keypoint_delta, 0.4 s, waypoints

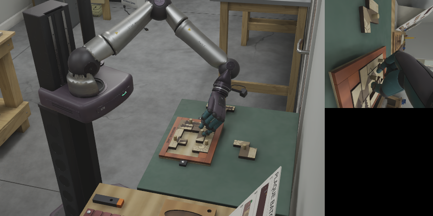R 100 942 1269, -65 75 -10, 19 4 -98, 14, tips 15 27 124, 15 68 126, 7 44 70, -10 42 64, -21 39 59. Base. Camera 982, -3 55 83, 100 5 0

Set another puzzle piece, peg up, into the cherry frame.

R547472480503502476506500486t500500500i500500500m500500503r500499501l500500501
